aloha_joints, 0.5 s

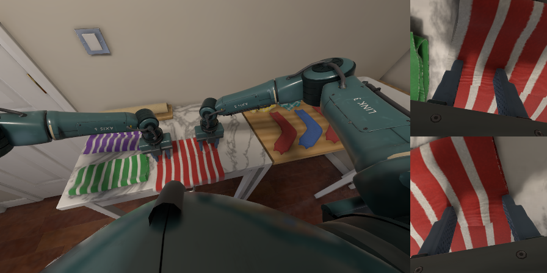R joints 91 24 -118 90 -88 63 -117, 470 -106 855, -1 0 -100, 2 -100 0, 58. L joints 87 26 -112 94 -94 67 -108, 453 98 855, 0 -1 -100, 5 -100 1, 40. Torso joints 427. Base. Head -11 49. Camera 105 -16 1352, 65 -13 -75, -20 -98 0
[1.519, 0.462, -1.948, 1.638, -1.646, 1.164, -1.890, 0.36, 1.595, 0.420, -2.056, 1.564, -1.535, 1.098, -2.035, 0.53, 0.427, 0.000, 0.000, 0.000, -0.200, 0.851]

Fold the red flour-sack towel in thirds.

[1.516, 0.459, -1.945, 1.620, -1.641, 1.162, -1.906, 0.36, 1.590, 0.415, -2.052, 1.544, -1.529, 1.099, -2.049, 0.53, 0.426, 0.000, 0.000, 0.000, -0.200, 0.851]
